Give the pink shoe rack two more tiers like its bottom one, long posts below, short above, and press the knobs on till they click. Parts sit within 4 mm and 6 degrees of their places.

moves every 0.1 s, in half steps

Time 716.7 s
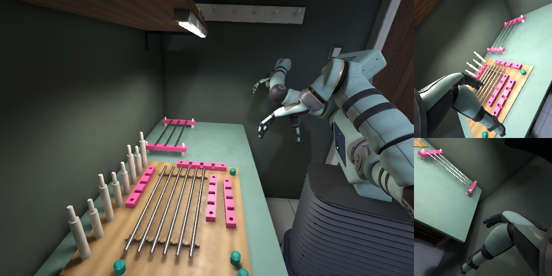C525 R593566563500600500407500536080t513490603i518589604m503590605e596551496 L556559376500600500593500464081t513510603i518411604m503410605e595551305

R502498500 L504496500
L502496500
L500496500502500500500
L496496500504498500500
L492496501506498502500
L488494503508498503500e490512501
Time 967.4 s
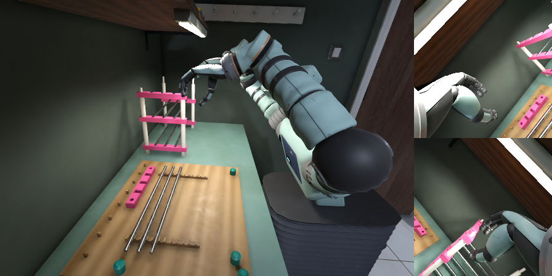C525 R500533466458591495410458491043t509510604i518566605m503566605e563542529 L492533381459590510588543478040t513489605i517436605m504435606e553536307

hold
hold
hold
hold
hold
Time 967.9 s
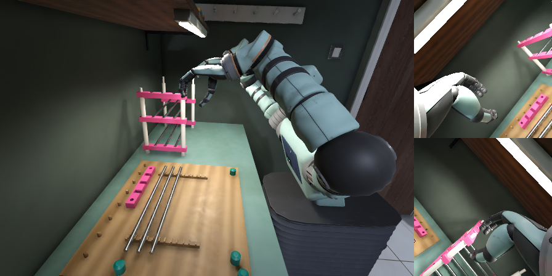C525 R500533465458591495410458491043t509510604i518566605m503566605e563542528 L492533380459590510588543478040t513489605i517436605m504435606e553536307

hold
R491512485498500500500t504503500i500498500m500498500
R480528472496500498500t504504500m500499500
R469540462492500497500t503508500i500496500m500498500
R461550453488500497500t501501500i500499500m500500501
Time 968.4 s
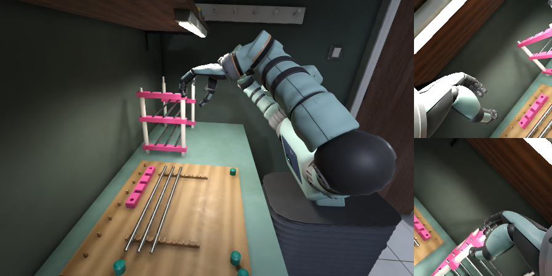C525 R494540458459591492409459493036t513515604i518564605m503565605e558543526 L492533380459590510588543478040t513489605i517436605m504435606e553536307

R458558447486498495500t500504500i500497500m500498500
R454562444484498495500t500499500i500501500m500499500
R452564444482498495500
R452564442480498495500
R452562442480498495500
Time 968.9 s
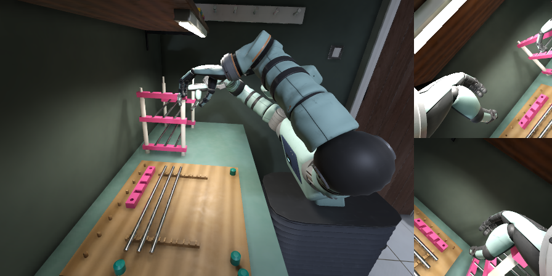C525 R481559441466591476407464498036t513515604i518564605m503564605e546550519 L492533380459590510588543478040t513489605i517436605m504435606e553536307

R450562444478498494500
R450564444478498494500
R450564442479498492500
R450562442477500492500
R450560442476500494500
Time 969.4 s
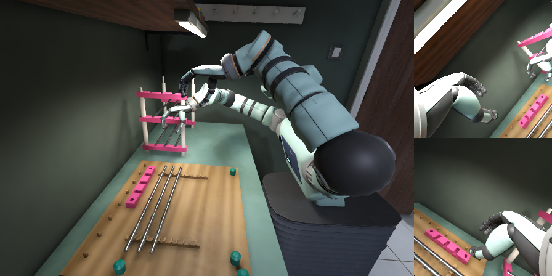C525 R466577424473586458404472503037t513515604i518564605m503564605e533563509 L492533380459590510588543478040t513489605i517436605m504435606e553536307

R450560442478498494500
R450560442480498495500
R448562444480500495500
R450562444480500497500e474552442
R450564444482500497500e478550438
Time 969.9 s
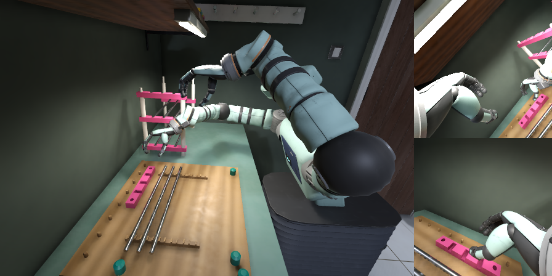C525 R452595407479579442402479506037t513515604i518564605m503564605e525577495 L492533380459590510588543478040t513489605i517436605m504435606e553536307

R452564446484500497500e483550435
R461556455486500497500e488542439
R470546466490500499500
R482534479494500500500
R491526489496500500500
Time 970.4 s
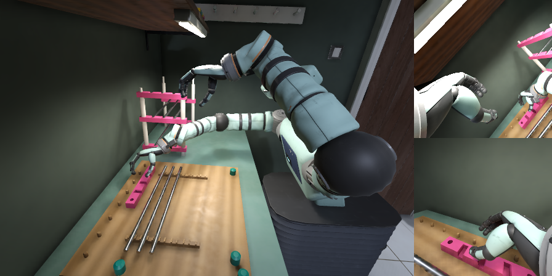C525 R443609397482574435402483507037t513515604i518564605m503564605e522587481 L492533380459590510588543478040t513489605i517436605m504435606e554536307

R496512498
hold
hold
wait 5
R504496504
hold
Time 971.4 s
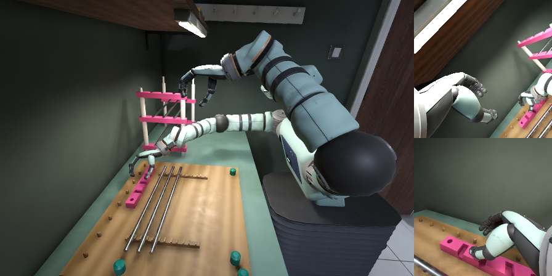C525 R443611397482573434402483508037t513515604i518564605m503564605e522588480 L492533380459590510588543478040t513489605i517436605m504435606e554536307

hold
hold
R504512502
R504528502
R504538502
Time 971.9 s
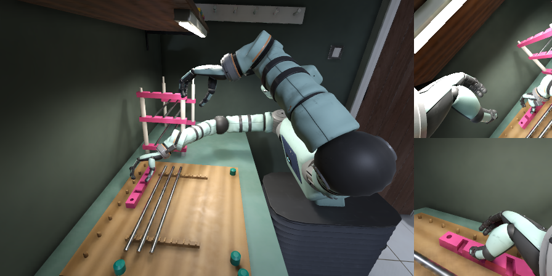C525 R443615397482573434402483508037t513515604i518564605m503564605e523590480 L492533380459590510588543478040t513489605i517436605m504435606e554536307

R504542502500502500500
R504536502
R504524502
R504510502
R504500500
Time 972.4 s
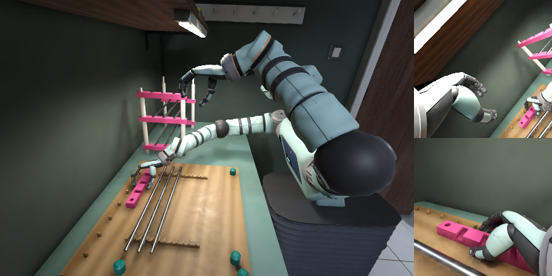C525 R443623397481573435402483508037t513515604i518564605m503564605e523596480 L492533380459590510588543478040t513489605i517436605m504435606e554536307

hold
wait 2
Rt501510501i500495501m500495502
Ri501495501
Rt501510500m500495501
Rt501509499i501495501m500494500
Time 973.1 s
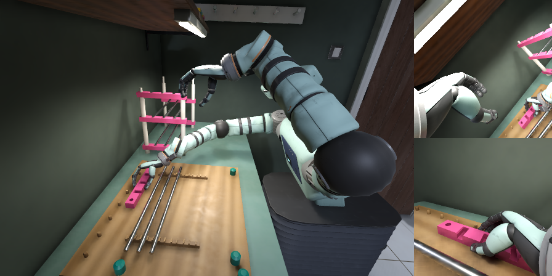C525 R443623397481573435402483508027t513521605i519562606m503560607e523596480 L492533380459590510588543478040t513489605i517436605m504435606e554536307

Rt501513498m500493500
Rt501515497m499494500
Rt501516497i499495500m499492499
Ri499493500
Rt500515497
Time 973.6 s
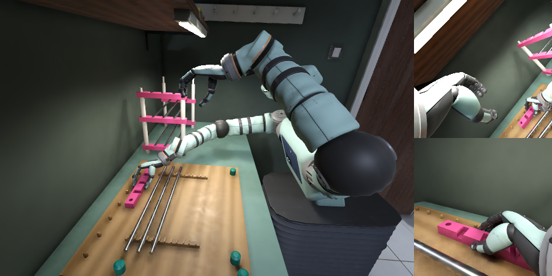C525 R443623397481573435402483508025t514523606i519562608m502560609e523596480 L492533380459590510588543478040t513489605i517436605m504435606e554536307

hold
hold
hold
R502490502
R502480502
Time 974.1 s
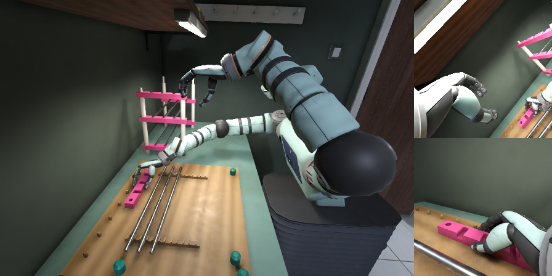C525 R443622397481573435402483508025t514523606i519562608m502560609e523596480 L492533380459590510588543478040t513489605i517436605m504435606e554536307

R504466502
R506456500e496474500
R504454500e496472500
R504458502e496478498
R502474502
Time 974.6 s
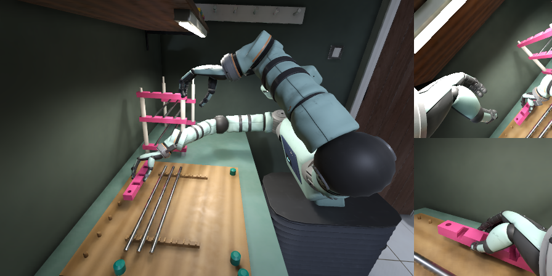C525 R443613397481573435402483509025t514523606i519562608m502560609e522589481 L492533380459590510588543478040t513489605i517436605m504435606e553536307

hold
hold
hold
hold
R509482519500502500500
R513466537500506500500
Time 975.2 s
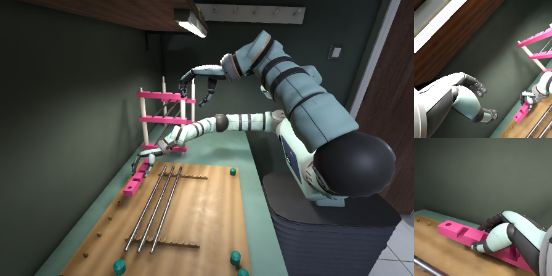C525 R443610399481573435402483510025t514523606i519562608m502560609e522588482 L492533380459590510588543478040t513489605i517436605m504435606e554536307

R521446544500508500500
R529428540500510500500
R538414533500512500500
R542406527500514500500e508448529
R544404523500516500500e509442521
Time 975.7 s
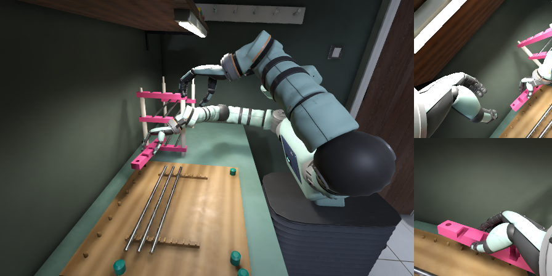C525 R452589409473573438404482521025t513523606i519562608m502560609e524579493 L492533380459590510588543478040t513489605i517436605m504435606e554536307

R547402519500518500500e509444513
R549402522500520500500e509442509
R550404526500520500500e513440511
R550408532500520500500e515440509
R551410538502522500500e521438512
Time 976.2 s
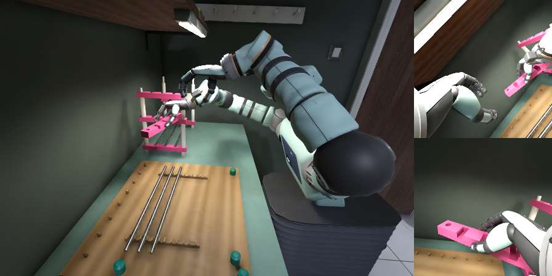C525 R463566416462573443409482537025t513523606i519562608m502560609e528562498 L492533380459590510588543478040t513489605i517436605m504435606e553536307

R551414546502522500500
R550418554500524500500
R547428564500524500500
R545432571500524500500
R540438579500526498500
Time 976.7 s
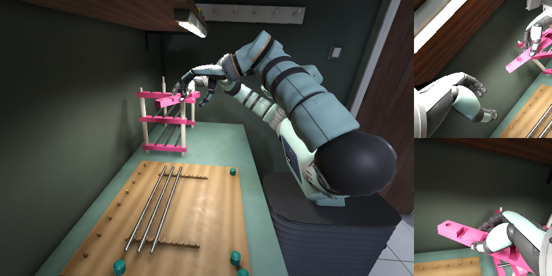C525 R475545432450573453420481557025t513523606i519562608m502560609e537547505 L492533380459590510588543478040t513489605i517436605m504435606e554536307

R536446585502526498500
R531452591502526500500
R527458594500526500500
R521464598500526500500
R515468599502526500500
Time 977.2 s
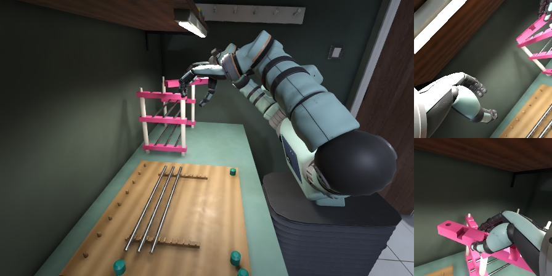C525 R482533460439573468438481576025t513523606i519562608m502560609e550540516 L492533380459590510588543478040t513489605i517436605m504435606e554536307

R509474601502528498500
R505480601500528500500
R499484600500526500500
R492488602500526500500
R487490601502526500500
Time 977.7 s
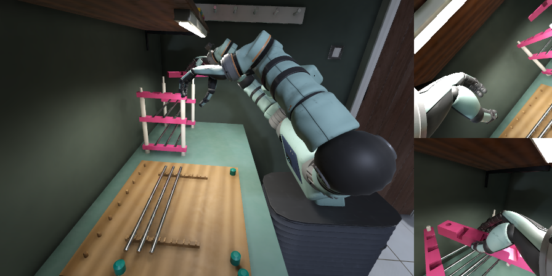C525 R481529489433573484458481589025t513523606i519562608m502560609e558541525 L492533380459590510588543478040t513489605i517436605m504435606e554536307

R485494599502524500500
R481496599500524502500
R479498599500524502500
R477502597502522500500
R473504596502522500500
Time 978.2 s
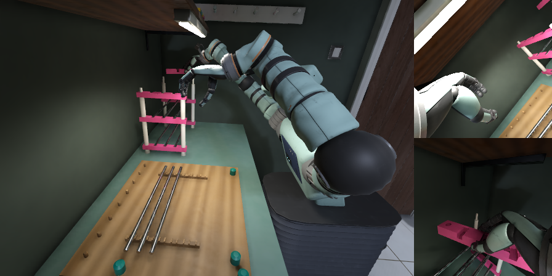C525 R474530517432573499479481596025t513523606i519562608m502560609e560545529 L492533380459590510588543478040t513489605i517436605m504435606e554536307

R469504596502522502500
R469506594502520502500
R467508594502518502500
R467510594502518502500
R465512592502518502500
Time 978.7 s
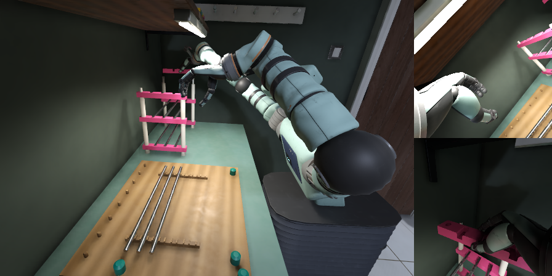C525 R464533545433573512497481598025t513523606i519562608m502560609e556548528 L492533380459590510588543478040t513489605i517436605m504435606e554536307

R463514588502516502500
R468514576502512502500
R475514560502508502500
R483512541502506502500
R488510523502504502500
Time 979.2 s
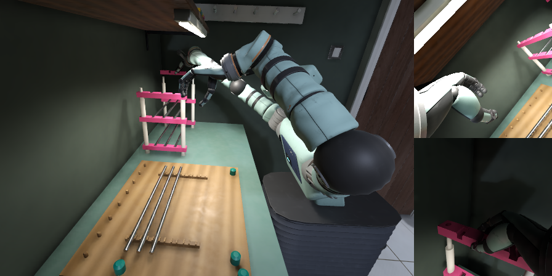C525 R456538563434573518506480598025t513523606i519562608m502560609e548549522 L492533380459590510588543478040t513489605i517436605m504435606e554536307

R495504510
hold
hold
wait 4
R504496494
R505496492
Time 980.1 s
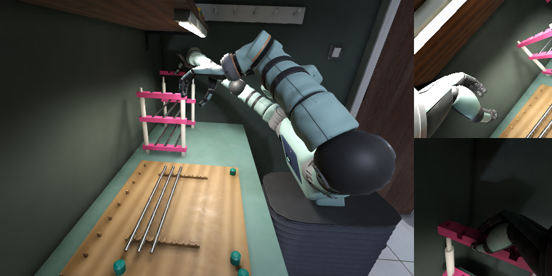C525 R455538564433572519506480598025t513523606i519562608m502560609e548550522 L492533380459590510588543478040t513489605i517436605m504435606e554536307

hold
hold
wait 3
R502502498500502498500
R502508496
R502508496
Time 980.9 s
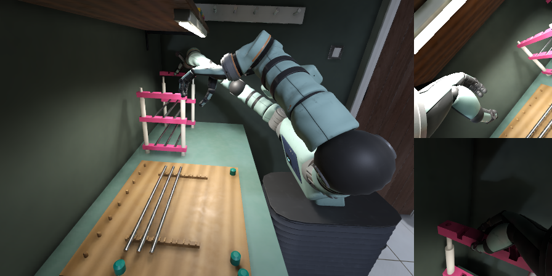C525 R455539563434573520507480598025t513523606i519562608m502560609e547550522 L492533380459590510588543478040t513489605i517436605m504435606e554536307

R504506498502500500500
R504506498
R504508496
R504508496
R504506498e498496498
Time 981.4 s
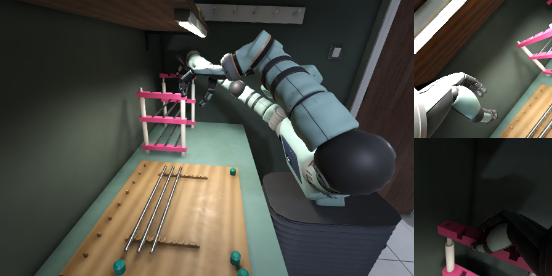C525 R455543563434573520507479597025t513523606i519562608m502560609e548552524 L492533380459590510588543478040t513489605i517436605m504435606e554536307

Re498496494 Le496502502
hold
R504494496500500500500
hold
hold
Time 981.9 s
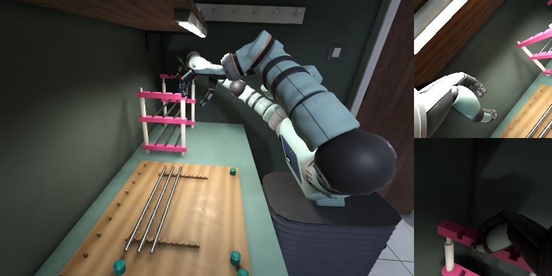C525 R456543563435573521507479597025t513523606i519562608m502560609e549552524 L493533380458590510588543478040t513489605i517436605m504435606e554536307

hold
hold
R504506498
R506516498
R504526498
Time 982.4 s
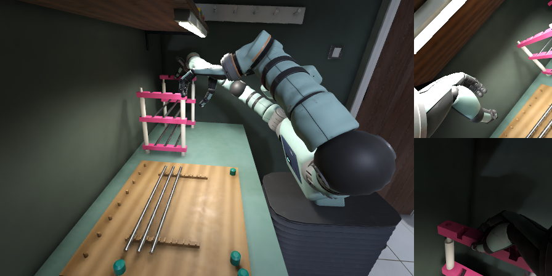C525 R455545563434573521507479597025t513523606i519562608m502560609e550553525 L492533380459590510588543478040t513489605i517436605m504435606e554536307

R502532498
R502524498
R504512498
hold
R504498498
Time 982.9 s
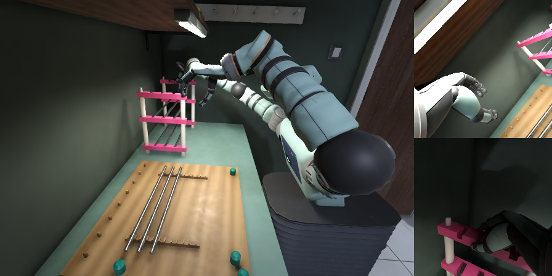C525 R455551563434573521507479597025t514523606i519562608m502560609e552555528 L492533380459590510588543478040t513489605i517436605m504435606e554536307

hold
hold
R502498498t499493499i498505499m500502500
Rt499488499i497505499
Rt499486499i496505499m500503500
Rt499485499i499505499
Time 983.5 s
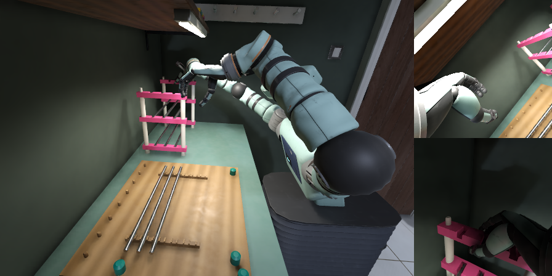C525 R455552563435573520507479597037t513514605i516566607m502562609e551556528 L492533380459590510588543478040t513489605i517436605m504435606e554536307

Rt499492499i501504499m501501499
Rt499499499i502502499m501502498
Rt500504500i502498500m501503499
Rt500505500i501496500m501503499
Ri501496499m501501498
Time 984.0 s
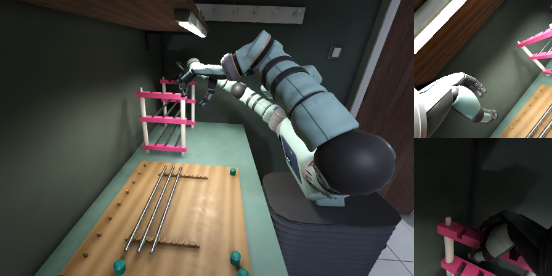C525 R455551563435573520507479597043t512510605i518567607m503565607e552556528 L492533380459590510588543478040t513489605i517436605m504435606e554536307

Ri500498499
Ri500499499
Ri500499500
Ri500499500
R504486498
R504476498
R502468498
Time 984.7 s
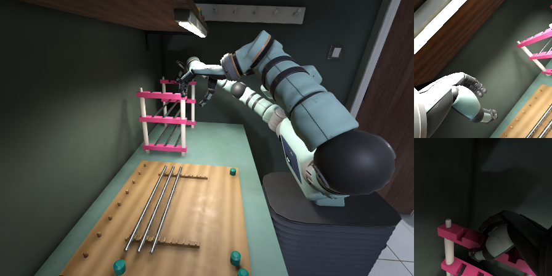C525 R455549563435573520507479598040t512512605i518564606m503565605e551555527 L492533380459590510588543478040t513489605i517436605m504435606e554536307

R502468498
R504480496
R504490498
hold
hold
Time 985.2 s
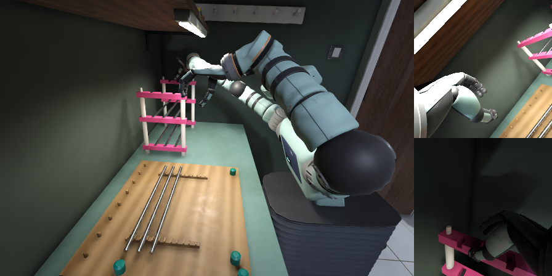C525 R455545563435573520507479598040t512512605i518564606m503565605e549553525 L492533380459590510588543478040t513489605i517436605m504435606e554536307

R503482486t500503500i500496500m500497500
R502464472t500509500i500494500m500495500
R501446460t500510500i500494500m500495500
R500442452t500505500i500495500m500495500
R498480440t500505500m500496500
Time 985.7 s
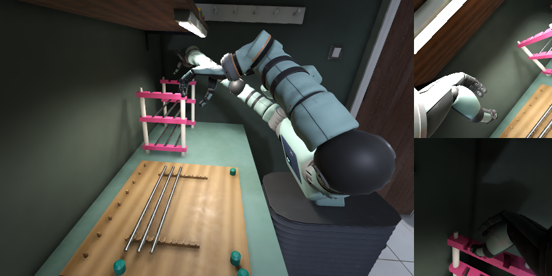C525 R455537557435573520507479598027t512519605i518559606m503560605e546548519 L492533380459590510588543478040t513489605i517436605m504435606e554536307

R497524432t501505499i500495499m500497499e500514506
R499546436t500502500i500499500m500498500e501520514
R498546442e497520508
R500530450e490510497
R499512458
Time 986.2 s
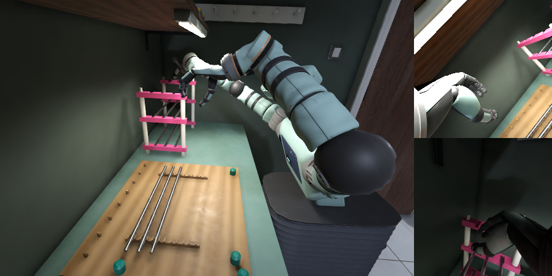C525 R454545539434573521507478597021t513522605i518556606m504556605e547552522 L492533380459590510588543478040t513489605i517436605m504435606e554536307

R502500474
R505498490
hold
hold
hold
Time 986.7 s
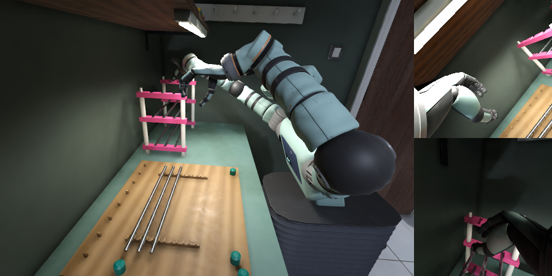C525 R454545536435573521507479597021t513522605i518556606m504556605e546552521 L492533380459590510588543478040t513489605i517436605m504435606e554536307

R502498498
hold
R502498500
hold
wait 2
B502504500
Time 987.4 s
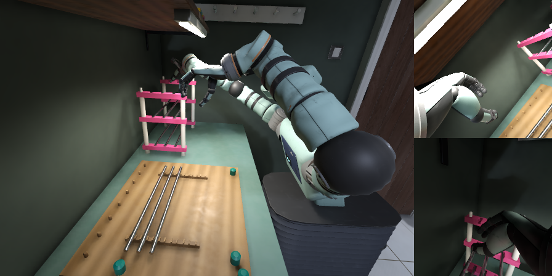C525 R453545536435573520507479597021t513522605i518556606m504556605e546552521 L492533380459590510588543478040t513489605i517436605m504435606e554536307

B508515500
B515528500
B520537500
B522540500
B519535499
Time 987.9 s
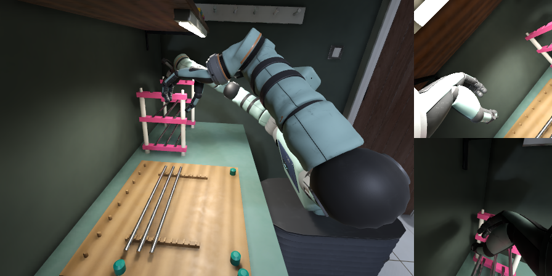C525 R443546520435573521507478597021t513522605i518556606m504556605e536552506 L482533364459591511588542478040t513489605i517436605m504435606e544536292

B513523499
B505509500
hold
hold
hold
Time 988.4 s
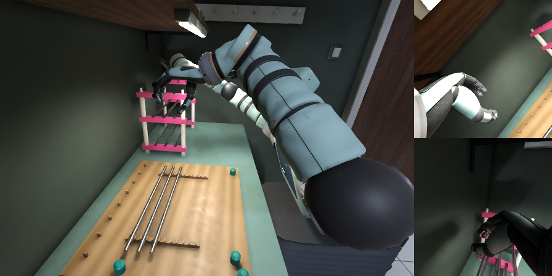C525 R441545516434573520507479598021t513522605i518556606m504556605e533552501 L480532360458590510588543478040t513489605i517436605m504435606e540535286

hold
hold
hold
hold
hold
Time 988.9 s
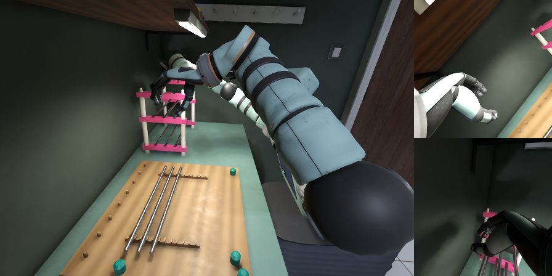C525 R440545515435573521507479597021t513522605i518556606m504556605e533552501 L479533360459590510588543478040t513489605i517436605m504435606e540536286

hold
R508502477502498498500
R514506453502494498500
R519498433502490496500
R522488419504486494500
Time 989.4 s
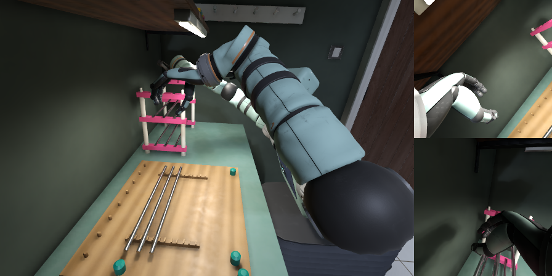C525 R443546506435573519502477597021t513522605i518556606m504556605e534552501 L479533360459590510588543478040t513489605i517436605m504435606e540536286

R523478407507484492500
R525472402507482490500
R525470400507478488500e490472471
R525472402507476488500
R525480400509474489500
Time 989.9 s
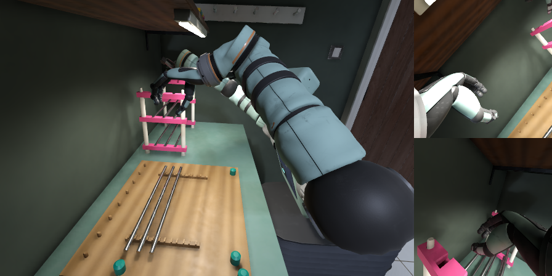C525 R449540479438578513482471594021t513522605i518556606m504556605e532546496 L479533360459590510588543478040t513489605i517436605m504435606e540536286

R526490398509474489500
R525502400509474487500
R523514401509472487500
R525524402509470487500
R525532406509470487500
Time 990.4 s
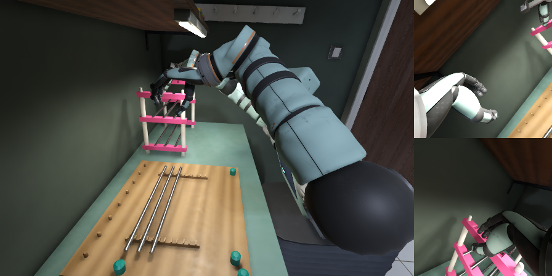C525 R456543451446584505455465582021t513522605i518556606m504556605e529542488 L479533359459590510588543478040t513489605i517436605m504435606e540536286

R523540409509470487500
R523546411511470487500
R522550413511470487500
R520554415509470487500e466528465
R520558419509470485500
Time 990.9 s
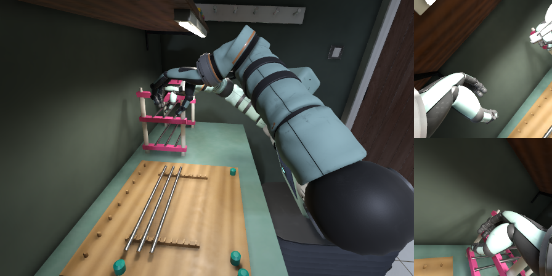C525 R462555428455589501432464564021t513522605i518556606m504556605e523544480 L479533359459590510588543478040t513489605i517436605m504435606e540536286

R520562423509470487500
R520564423509472487500
R520566425509472487500
R519568427509472489500
R517570429509474489500
